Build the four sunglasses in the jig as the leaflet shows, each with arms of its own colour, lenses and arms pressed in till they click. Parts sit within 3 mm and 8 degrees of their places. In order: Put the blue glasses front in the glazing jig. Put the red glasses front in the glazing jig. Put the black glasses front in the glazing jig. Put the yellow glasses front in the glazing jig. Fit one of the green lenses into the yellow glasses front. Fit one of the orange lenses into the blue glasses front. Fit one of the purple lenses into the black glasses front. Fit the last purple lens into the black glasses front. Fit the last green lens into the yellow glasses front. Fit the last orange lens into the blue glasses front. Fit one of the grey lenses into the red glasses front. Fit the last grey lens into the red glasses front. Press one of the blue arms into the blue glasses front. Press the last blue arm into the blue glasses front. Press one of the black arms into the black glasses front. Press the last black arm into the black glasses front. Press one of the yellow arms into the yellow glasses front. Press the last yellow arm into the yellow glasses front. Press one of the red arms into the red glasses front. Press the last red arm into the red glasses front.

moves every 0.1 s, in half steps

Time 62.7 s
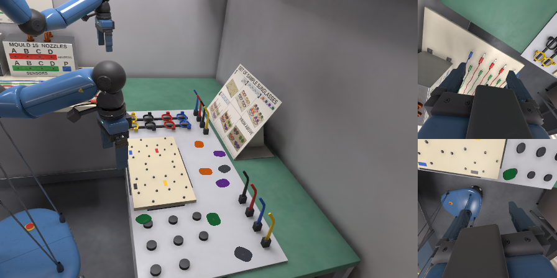C533 R452625410500600500559500419094e376592411 L390611597500600500559500419094e342576538

hold
B502499498
B506497494
B511494488
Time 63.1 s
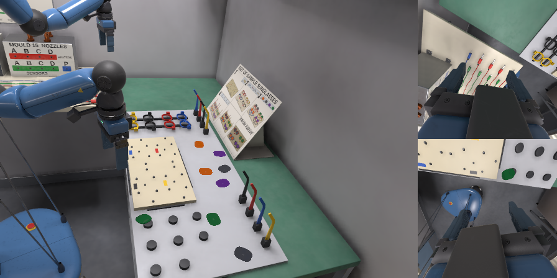C533 R452625409501600500558500418094e377592411 L393610597500600500558500418094e344576538

B517490483
B522487477
B526484473
B529482469
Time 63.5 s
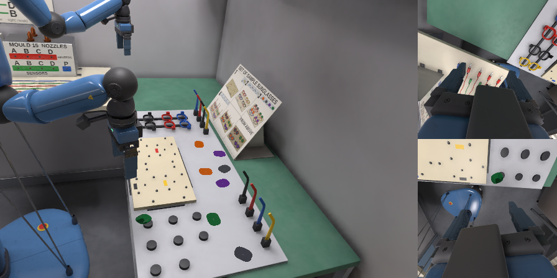C533 R460625401500600500553500415094e385592408 L413611593500600500553500415094e360576538

B532481467
B533480464
B534480464
B534480465
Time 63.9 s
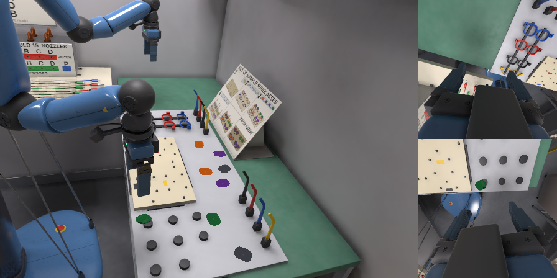C533 R474625387500600500542500409094e398592403 L450611582500600500542500409094e387576534

B532481466
B529482468
B526484472
B523487476
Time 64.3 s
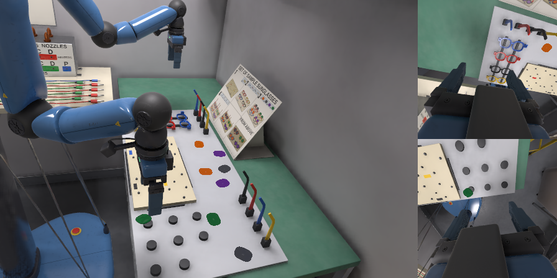C533 R483626374500600500533500406094e409592397 L477611571500600500534500406094e411576529

B518490481
B512493487
B507496493
hold
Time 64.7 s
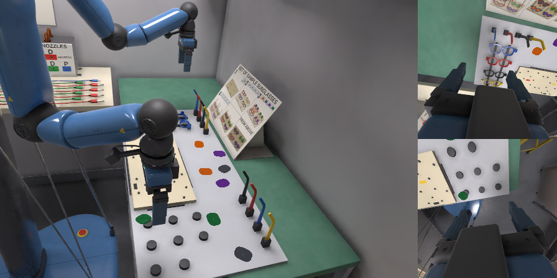C533 R486626369500600500530500405094e414592394 L487611566500600500530500405094e422576526

hold
hold
hold
L501500499
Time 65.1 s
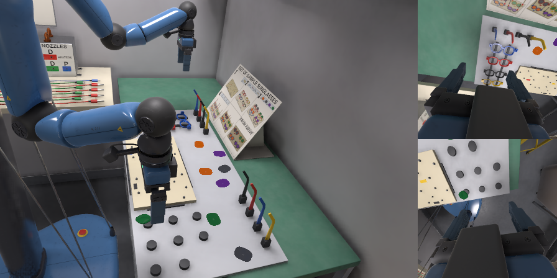C533 R485625369500600500530500405094e414592394 L486610566500600500530500405094e422576526

hold
hold
hold
hold
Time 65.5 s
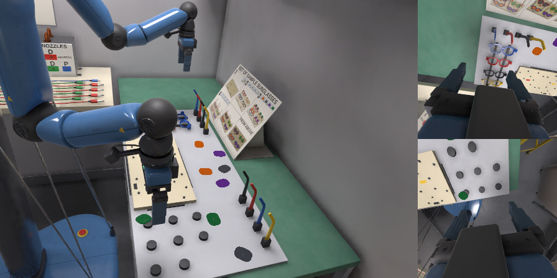C533 R486625369500600500530500405094e414592394 L487611566500600500530500405094e422576526

hold
R500506500e500506500 L500506500e500506500
R500520500e500520500 L500518500e500520500
R500534500e500534500 L500532500e500534500
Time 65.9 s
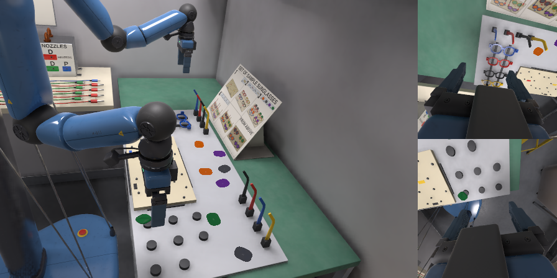C533 R485629369500600500530500405094e414594394 L486614566500600500530500405094e422578526

R500544500e500540500 L500544500e499542499
R500552500e496542501 L500554500e497544497
R500548500e497542500 L500548500e499542499
R500540500e500540500 L500540500e500540500
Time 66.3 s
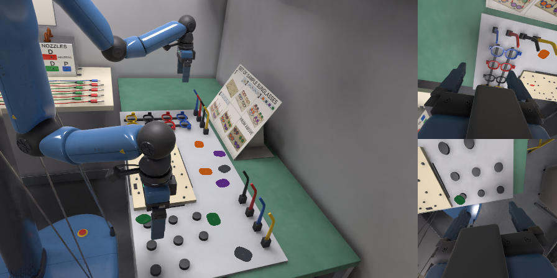C533 R485639369500600500530500405094e413603394 L486624566500600500530500405094e421587526

R500536500e500540500 L500536500e500540500
R500540500e500540500 L499540499e500540500
R500538500e500540500 L500540500e500540500
R499538499e500540500 L500538500e500540500
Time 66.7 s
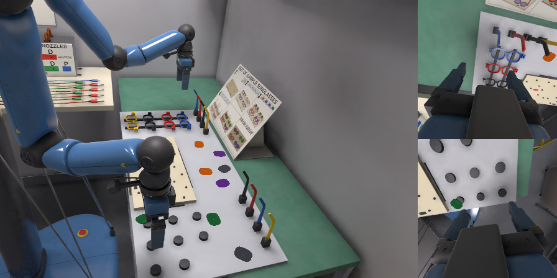C533 R485648369500600500530500405094e413612394 L486633566500600500530500405094e421596526

R500538500e500540500 L500538500e500540500
R500540500e500540500 L500538500e500540500
R500534500e501540499 L500534500e501540501
R500520500e504534499 L500520500e501532501
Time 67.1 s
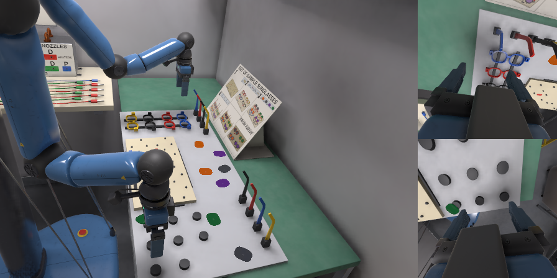C533 R485656369500600500530500405094e413621394 L486641566500600500530500405094e421605526

hold
L500500500
hold
hold
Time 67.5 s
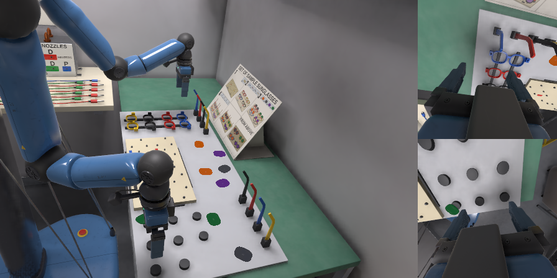C533 R485656369500600500530500405094e414623394 L487641566500600500530500405094e422606526

hold
R514504512500514500462 L497506494500514500468
R532506525500528500500 L498514486500530500500
R549508539500542500500 L497520479501544501500
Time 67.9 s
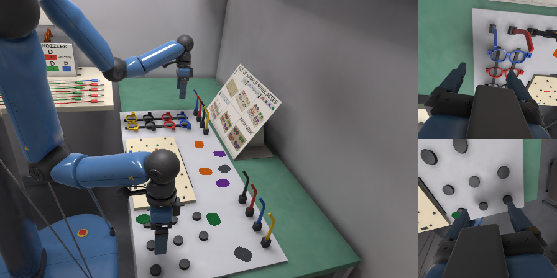C533 R489657372500600500520500402088e416623394 L486643565500600500520500402094e421607525

R560512548500554500500 L495524474503554500500
R566512553500560500500 L495528472501558499500
R566512553501562499500 L494530470501560499500
R566512553501560499500 L495528472501562499500
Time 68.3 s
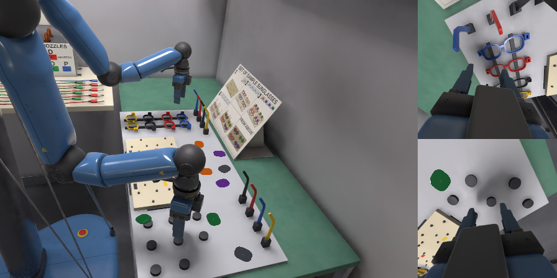C533 R503660383500600499476499403056e426621393 L485649559501600501476502403062e417611520

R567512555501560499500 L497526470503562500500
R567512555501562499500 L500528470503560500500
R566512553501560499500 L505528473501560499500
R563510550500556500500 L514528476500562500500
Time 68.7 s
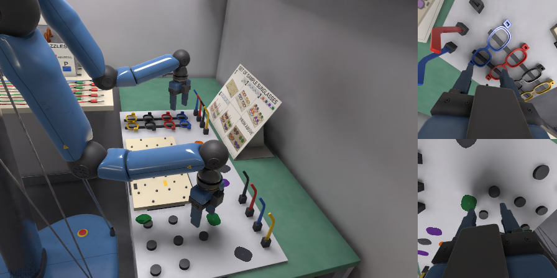C533 R519663396500600500432499427056e439618395 L486656552502600502430503428062e414613516

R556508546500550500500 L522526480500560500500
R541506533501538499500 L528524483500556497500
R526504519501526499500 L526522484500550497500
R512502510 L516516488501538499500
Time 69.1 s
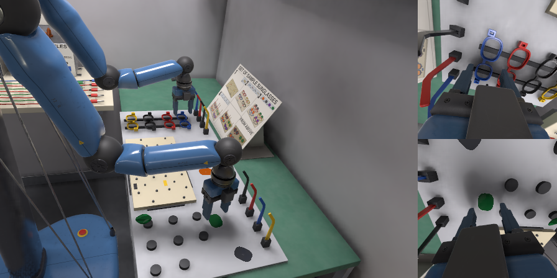C533 R527664403499600500415499447056e448614398 L491661548504600502408504462062e416612515

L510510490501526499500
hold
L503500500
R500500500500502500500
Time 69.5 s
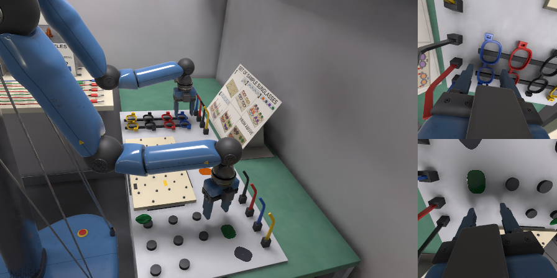C533 R527664403500600500415500447056e448614398 L492662547504600502405505469062e417612515

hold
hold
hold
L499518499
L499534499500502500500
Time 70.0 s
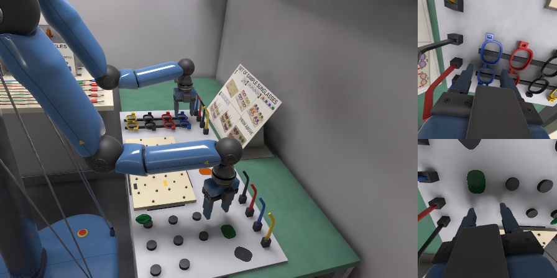C533 R528664403500600500415500448056e448614398 L492664547504600502405505469062e417612515

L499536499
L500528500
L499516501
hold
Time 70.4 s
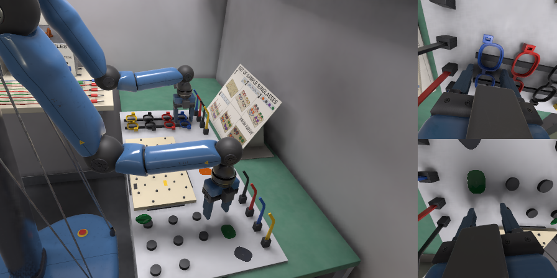C533 R528664403500600500415500448056e448614398 L492670547504600502405504470062e416612515

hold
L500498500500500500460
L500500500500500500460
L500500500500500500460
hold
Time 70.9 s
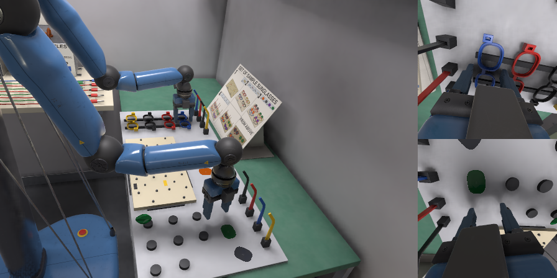C533 R528664403500600500415500448056e448614398 L492670547504600502405504470061e416612515

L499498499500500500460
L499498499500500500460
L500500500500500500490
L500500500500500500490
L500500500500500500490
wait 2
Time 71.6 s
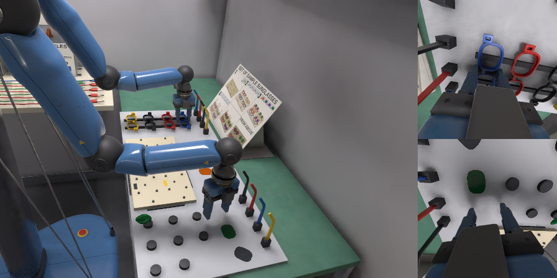C533 R528664403500600500415500448056e448614398 L492670547504600502405504470041e416612515

hold
hold
R512498486500506500497 L499478499
R528498471500512500497 L495460491
R538498462500518500500 L484468468
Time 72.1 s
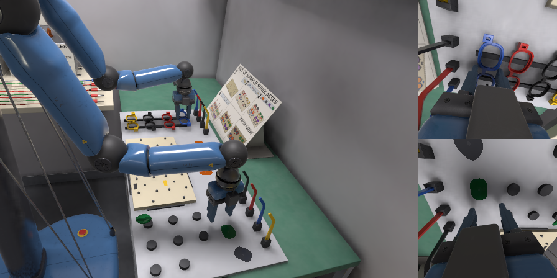C533 R532664399499600500412500453053e451613397 L491665546504600502405505470041e416613514

R540498458499520499500 L472484444
R532498464499516499500 L462494424
R521498475501512499500 L454500412
R509498489 L451502406
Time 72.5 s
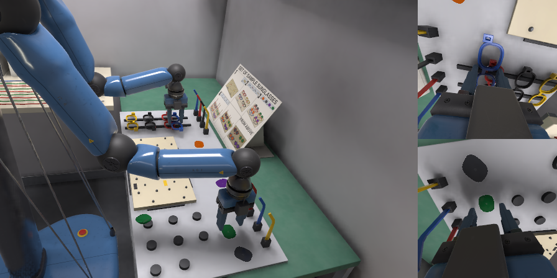C533 R538664392500600501407500463053e458609394 L483664528504600502405505470041e406618507

R503498497 L451500406
L453502408
L453502408
L451502406
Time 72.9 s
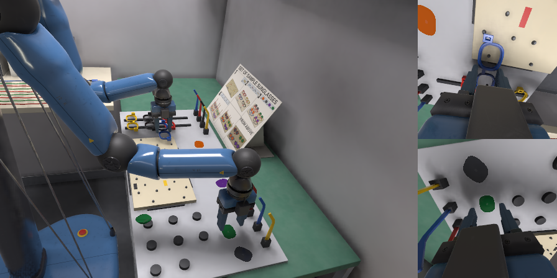C533 R538664392500600501407500463053e458609394 L472664508504600502405505470041e393621500

L451502406
L451502406
L453502408
L458502414
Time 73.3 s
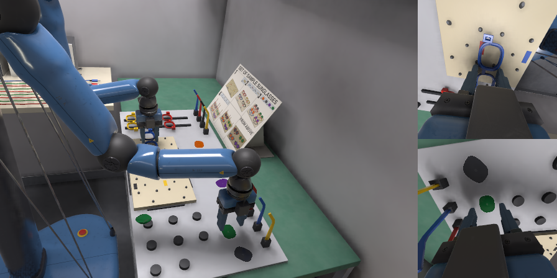C533 R538664392500600501407500463053e458609394 L461664488504600502405505470041e382623498

L462502424
L471500442
L482500463
L491500481
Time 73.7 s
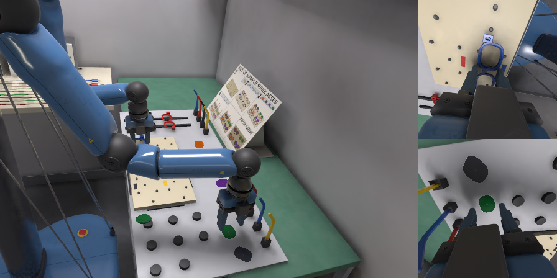C533 R538664392500600501407500463053e458609394 L456664477504600502405505470041e379623498

hold
hold
hold
hold
L500510500
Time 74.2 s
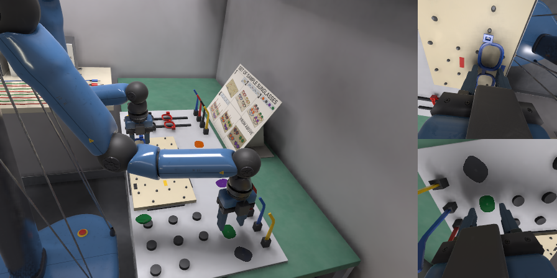C533 R538664392500600501407500463053e458609394 L456664476504600502405504470041e379623498

L500520500
L500522500
L499518501
hold
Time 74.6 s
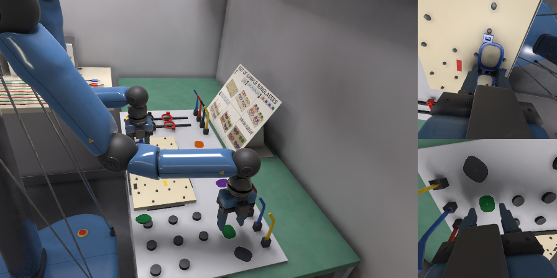C533 R538664392500600501407500463053e458609394 L456668476504600501405504470041e378623498

L500504500
hold
hold
L500500500500500500500
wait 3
L500500500500500500516
hold
hold
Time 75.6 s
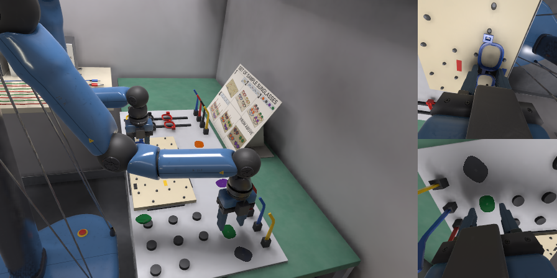C533 R538664392500600501407500463053e458609394 L456668476503600501405504470041e378623498

hold
hold
hold
L499494501
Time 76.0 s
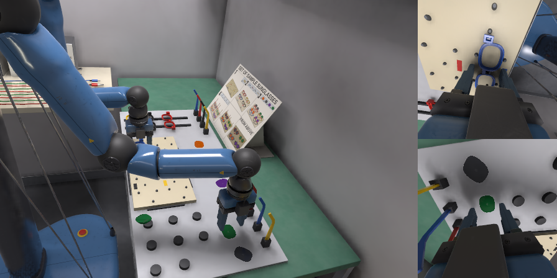C533 R538664392500600501407500463053e458609394 L456668476503600501405504470057e378623498

L500476503
L504464516
L511472541
L520486566500500500505
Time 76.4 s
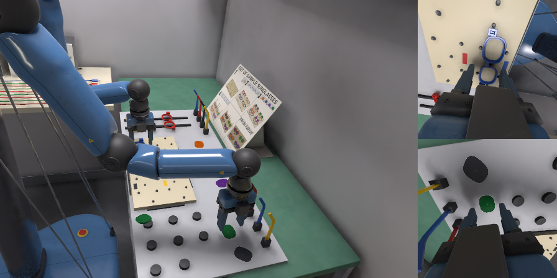C533 R538664392500600501407500463053e458609394 L457663481503600501405504470057e379623498

L526496587
L527498600
L527500603500500503500
L529500602
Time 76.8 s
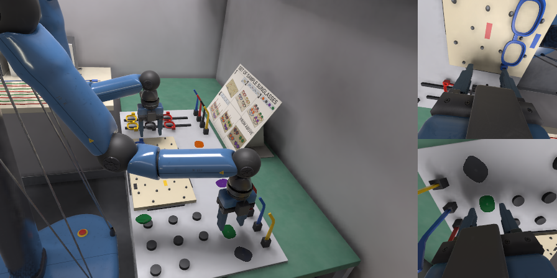C533 R538664392500600501407500463053e458609394 L463662501503600500405502470062e384623498

L530498603
L530498603501500501500
L529500602
L527500600501500501500
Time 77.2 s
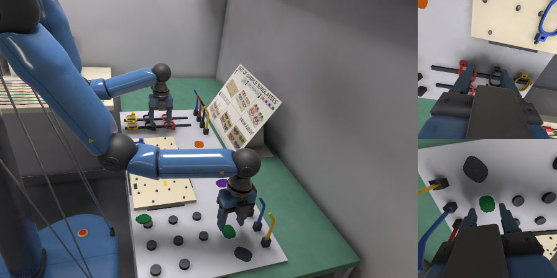C533 R538664392500600501407500463053e458609394 L469662524501600500405501470062e393621503

L526498593
L524498579501500501500
L518498557
L510498534
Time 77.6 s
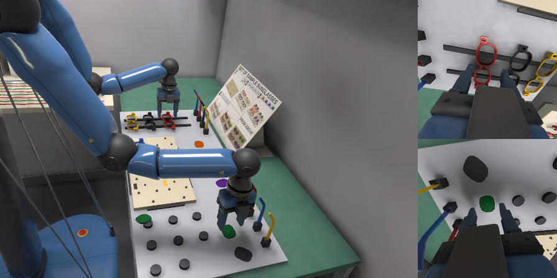C533 R538664392500600501407500463053e458609394 L474662540500600500405500470062e402619509

L502500514
hold
hold
hold
